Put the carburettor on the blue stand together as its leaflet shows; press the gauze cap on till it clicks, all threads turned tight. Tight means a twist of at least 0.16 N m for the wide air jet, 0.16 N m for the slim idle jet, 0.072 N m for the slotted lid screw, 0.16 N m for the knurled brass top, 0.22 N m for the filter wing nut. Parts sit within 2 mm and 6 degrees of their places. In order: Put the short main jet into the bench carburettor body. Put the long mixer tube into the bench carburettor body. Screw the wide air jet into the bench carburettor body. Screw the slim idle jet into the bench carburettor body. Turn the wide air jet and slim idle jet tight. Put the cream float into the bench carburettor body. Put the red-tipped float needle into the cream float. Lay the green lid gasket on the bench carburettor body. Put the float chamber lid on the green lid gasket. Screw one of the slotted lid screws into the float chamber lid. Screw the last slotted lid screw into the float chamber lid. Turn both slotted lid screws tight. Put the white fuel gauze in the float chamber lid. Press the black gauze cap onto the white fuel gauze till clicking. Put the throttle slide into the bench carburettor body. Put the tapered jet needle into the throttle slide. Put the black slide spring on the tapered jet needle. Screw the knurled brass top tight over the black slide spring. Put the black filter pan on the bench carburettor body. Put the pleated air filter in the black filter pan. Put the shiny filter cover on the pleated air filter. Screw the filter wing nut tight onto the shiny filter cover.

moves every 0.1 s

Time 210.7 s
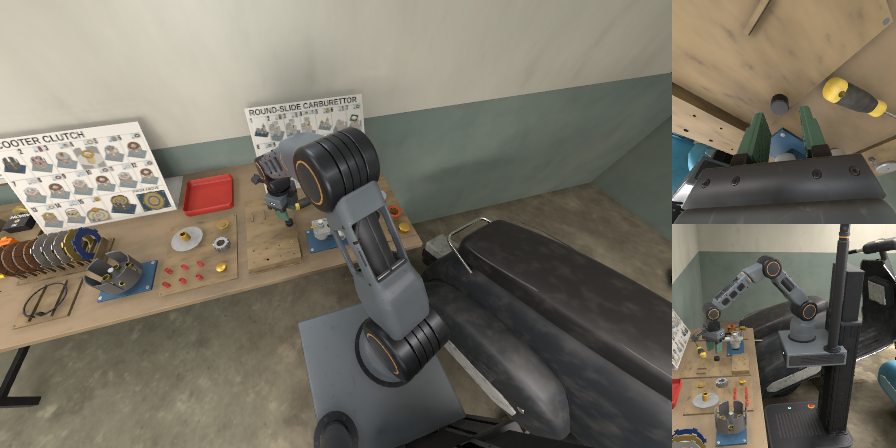C554 R460651371502600500538499593038e501555314 E483554

R497513494500506503500
R499509498500502501500
hold
hold
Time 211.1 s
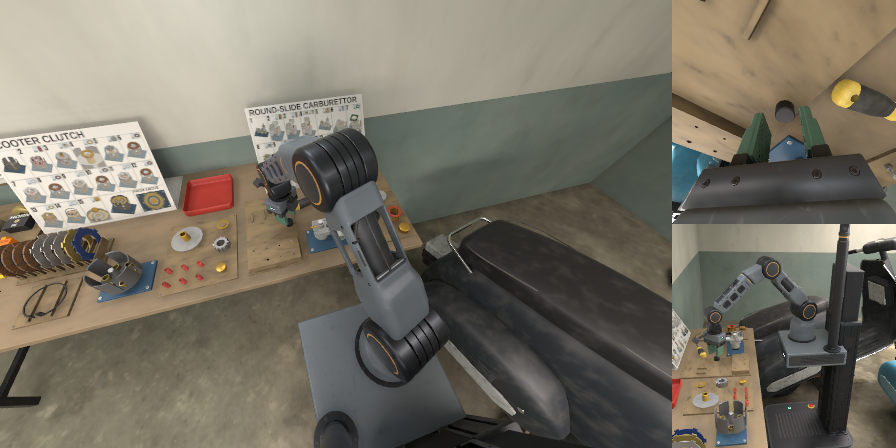C554 R459654370500600500541500591038e500556315 E483554

R500500500
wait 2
R500503500
R500506501
R500511501
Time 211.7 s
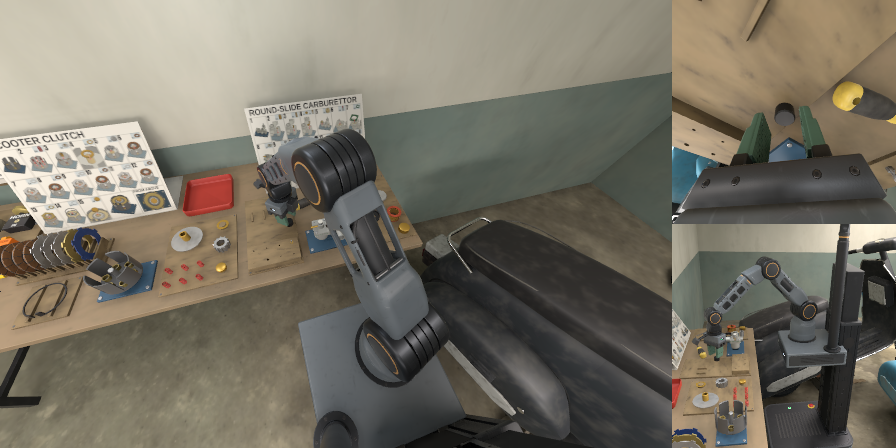C554 R459656371500600500541500591038e500556315 E483554

R500513500501500501500
R500512500
R500507500
R500503500
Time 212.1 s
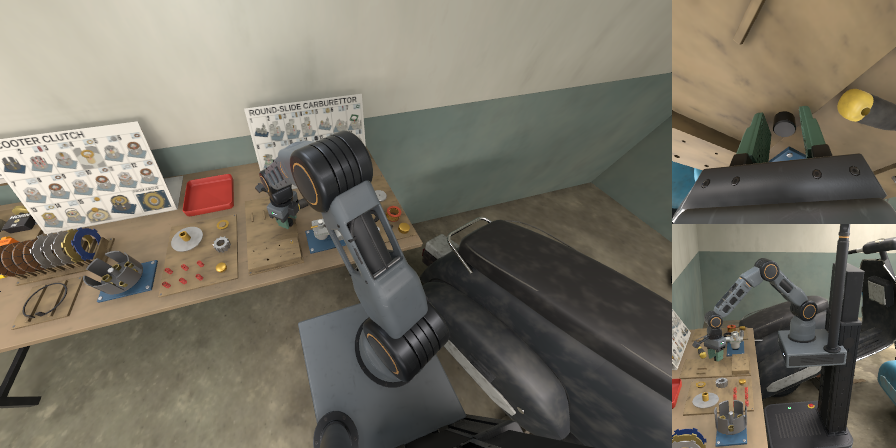C554 R459660371500600501541499591038e499558317 E483554

hold
hold
R500500500500500500474
hold
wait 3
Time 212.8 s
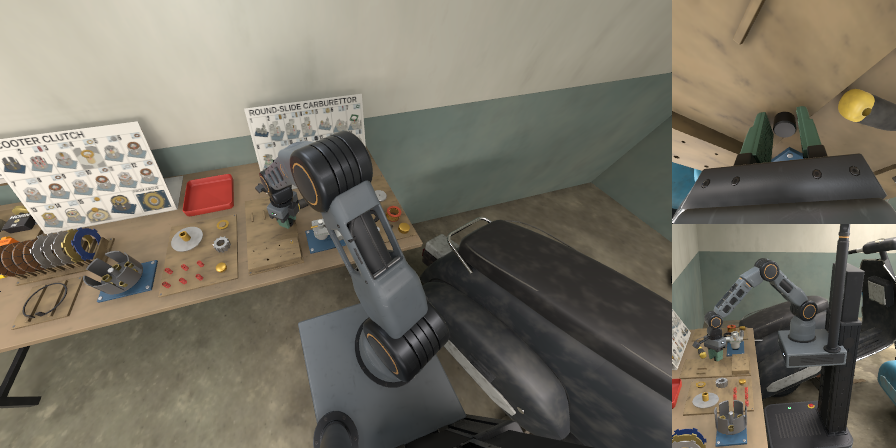C554 R459661371500600501541499591027e499558317 E483554

hold
hold
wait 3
R500496500
R500492500
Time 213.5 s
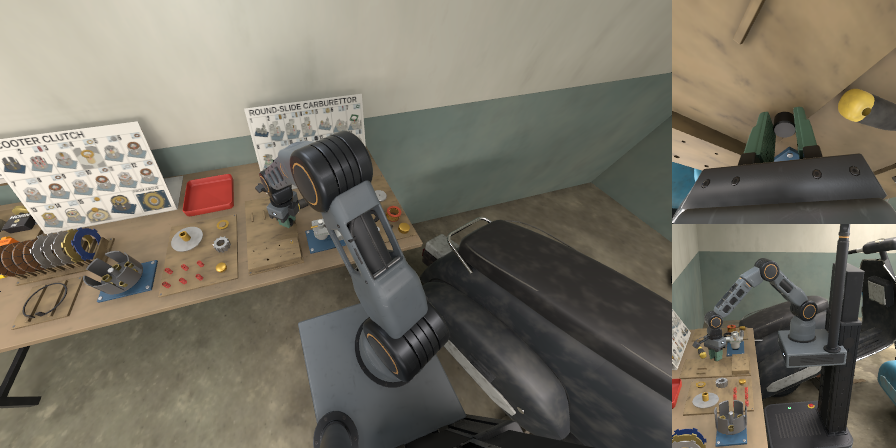C554 R459660370500600501541499591026e499558316 E483554

R502487499
R506482497499502500500
R517473492499513500500
R527465488500525500500
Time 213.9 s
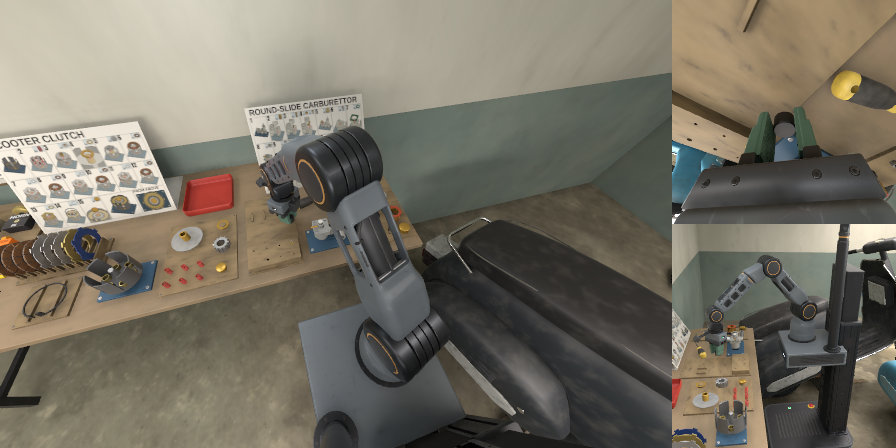C554 R463652369499600501548500588026e503553312 E483554

R535459484500531499500
R538458482499533499500
R541464481499535500500
R541474480499534500500
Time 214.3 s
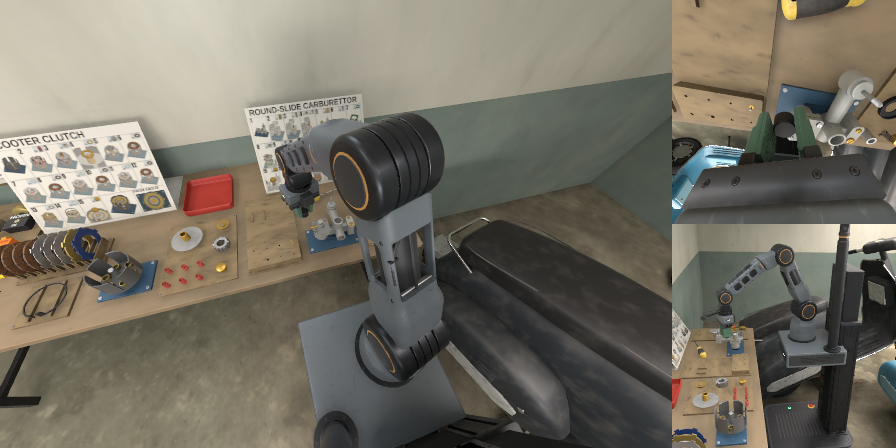C554 R478635362499600501583500555026e516541299 E483554

R534489484499527499500
R523503489500519499500
R512510495500511499500
R504509498
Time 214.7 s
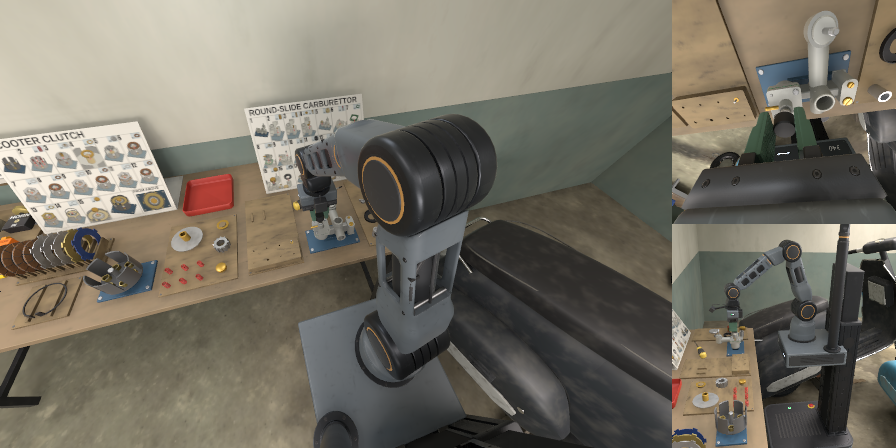C554 R489634356500600501596500528026e521538293 E483554

hold
hold
hold
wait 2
R500501500
